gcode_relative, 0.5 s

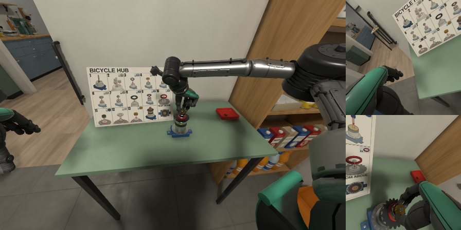R 512 -271 147, 0 0 -100, 39 -92 0, 17, tips 16 29 125, 23 60 125, 7 61 125, -10 43 56, -22 42 51. L 451 212 195, 0 1 -100, -100 0 0, 96, tips 15 12 123, 21 -106 124, 4 -106 125, -13 -107 122, -28 -104 102. Base. Camera 144 -37 446, 71 -36 -61, -41 -91 6

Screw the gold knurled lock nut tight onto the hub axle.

T1 G91 G1 X-0.2 Y-1.5 Z-0.3 A0.0 B-0.2 C-56.9 S2.0
